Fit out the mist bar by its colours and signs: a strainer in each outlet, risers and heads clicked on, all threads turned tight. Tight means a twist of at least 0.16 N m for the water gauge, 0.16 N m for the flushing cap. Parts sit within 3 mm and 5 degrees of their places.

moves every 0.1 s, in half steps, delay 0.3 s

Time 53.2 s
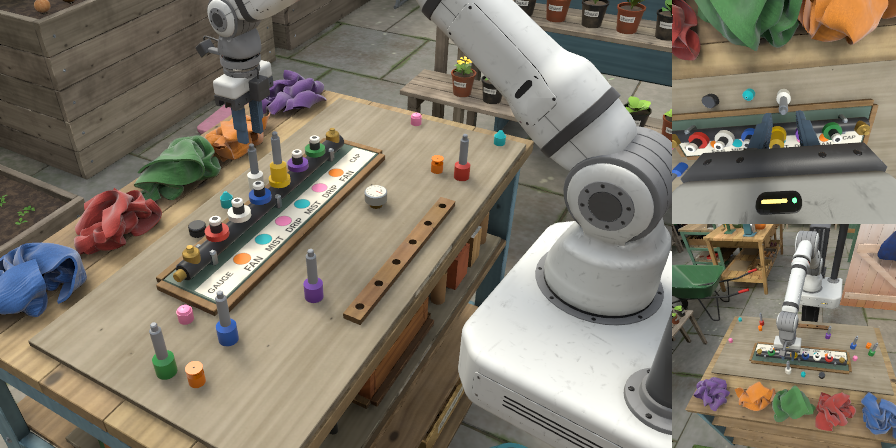C537 R455661528501600500552500585034e521561475

R500530498
R500544498
R500548498
R500540500
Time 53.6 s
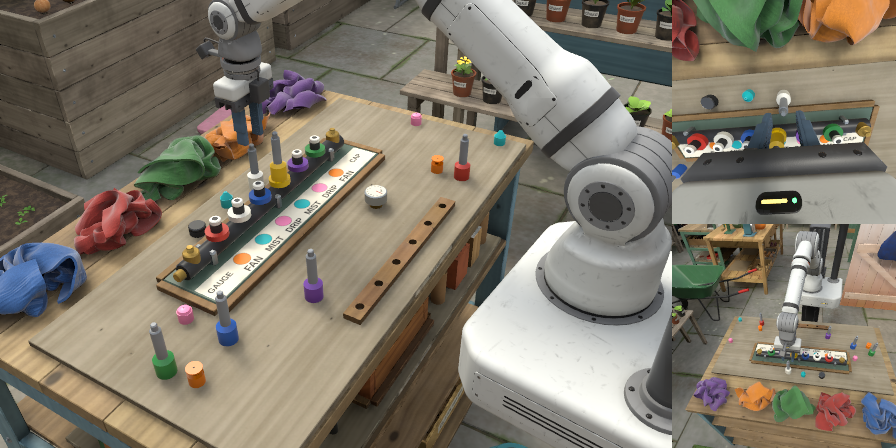C537 R455662528501600500552500585034e520562475

R500528500
R500514500
hold
hold
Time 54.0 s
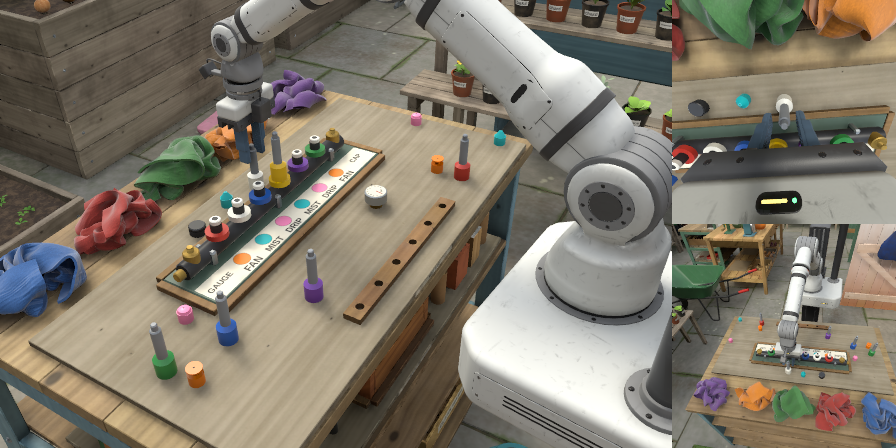C537 R455672527501600500552500585034e518566477

R500500500500500500466
hold
hold
hold
hold
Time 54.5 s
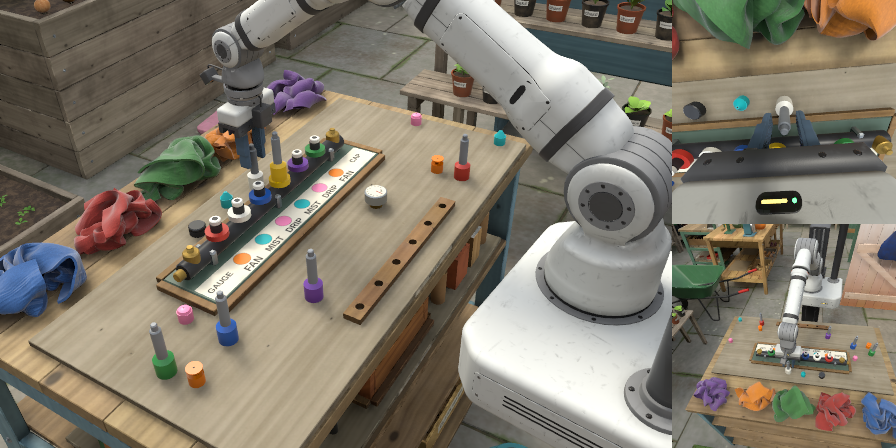C537 R455674527501600500552500585034e518567477

hold
hold
hold
R500476498
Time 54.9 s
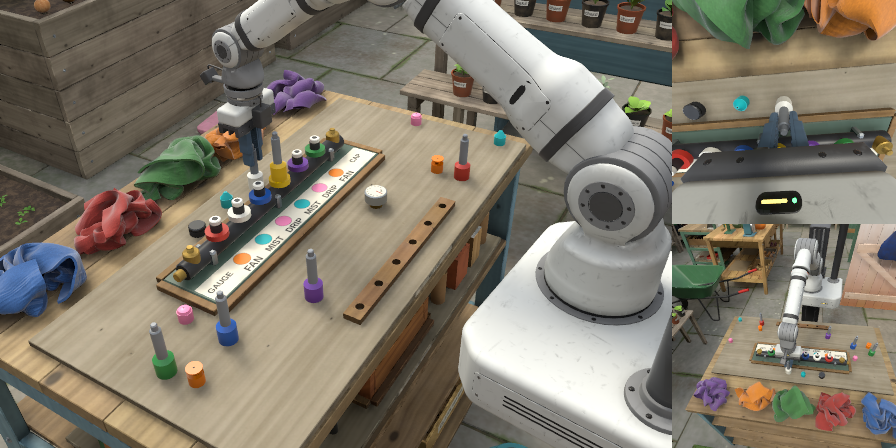C537 R455674527501600500552500585015e518567477

R499450494
R500428478
R498420458
R496426436
R497442420
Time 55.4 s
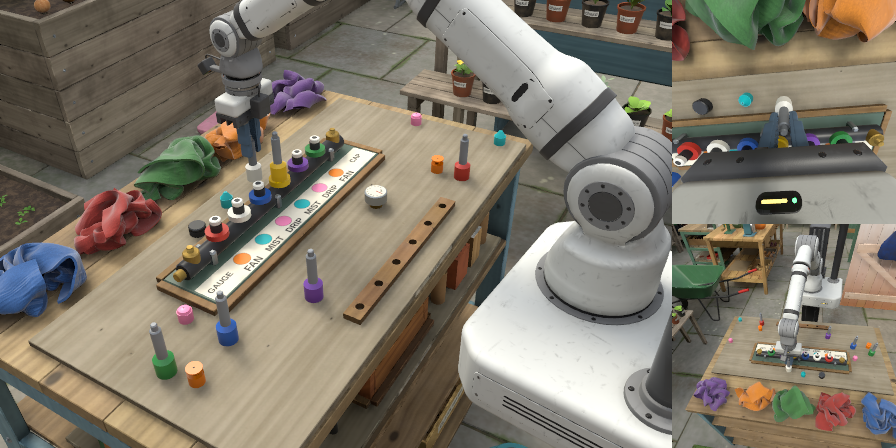C537 R455667526501600500552500585015e519564476

R495460406
R493472400
R493484402
R496494410
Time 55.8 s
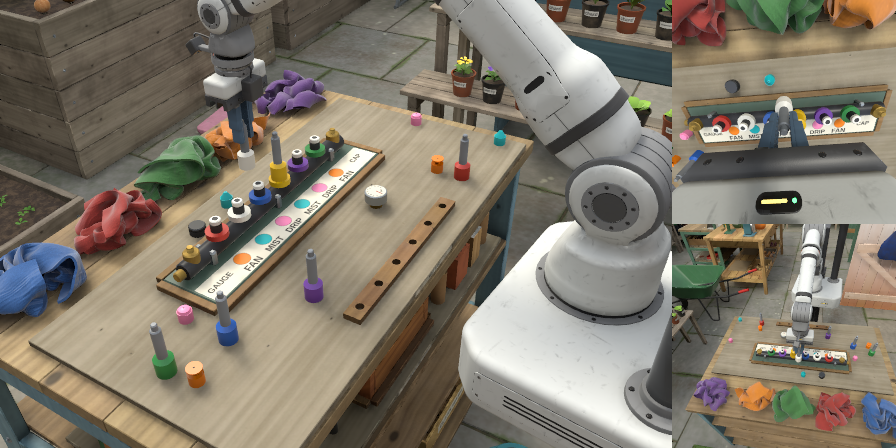C537 R454652512501600500552500585015e523553466

R496506434
R498516460
R499514484
hold
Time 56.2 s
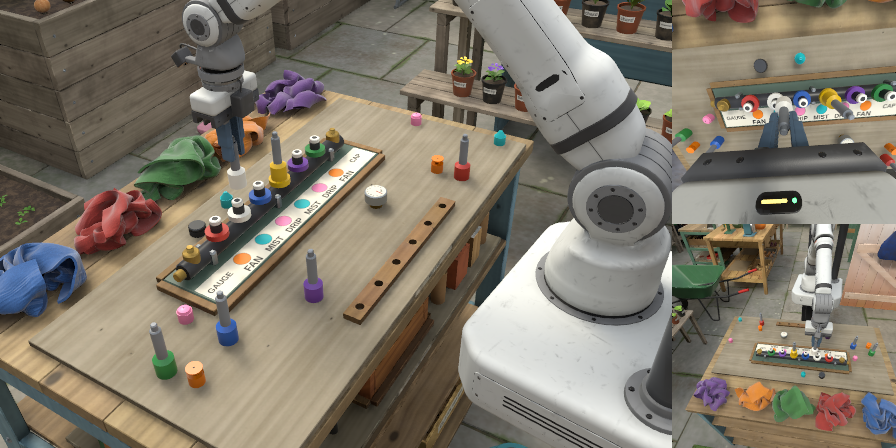C537 R453650492501600500552499585015e525545455

hold
hold
R502510498
R502520498
R500530498
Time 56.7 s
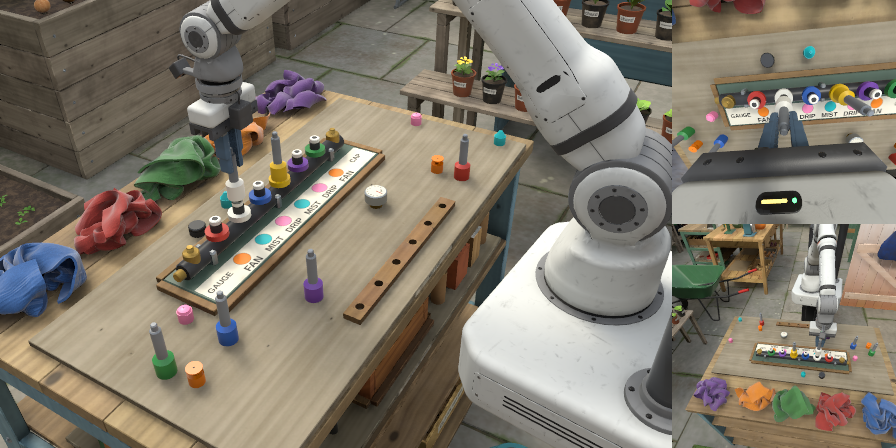C537 R453652488501600500552500585015e525545453

R498534500
R500532500
R500526500
R500522500
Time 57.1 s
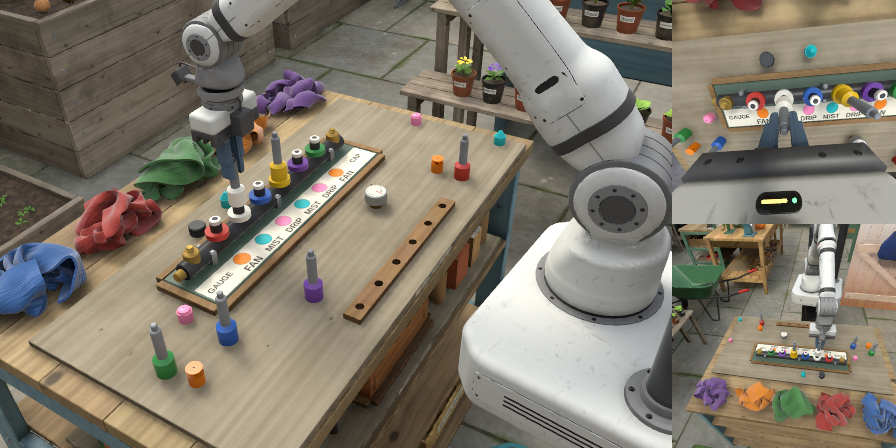C537 R453656488501600500552500585015e523546454

R500530500
R500532500
R500528500
R500512500
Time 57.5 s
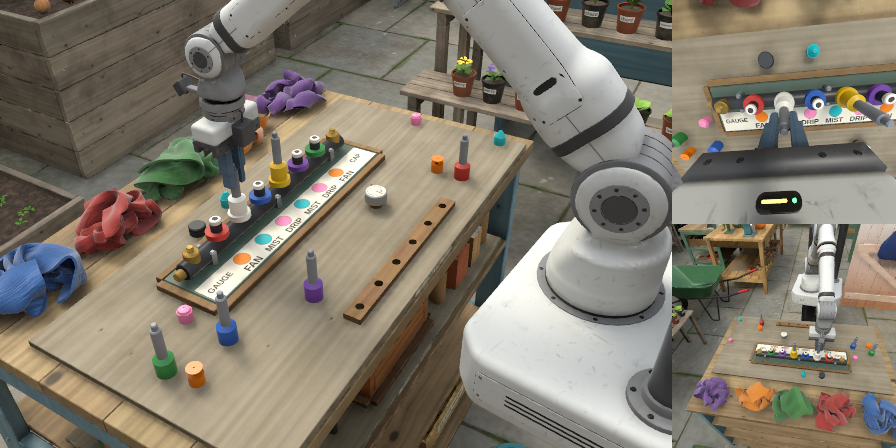C537 R453659488500600500552500585015e522548454

R502498500
R502494500
hold
hold
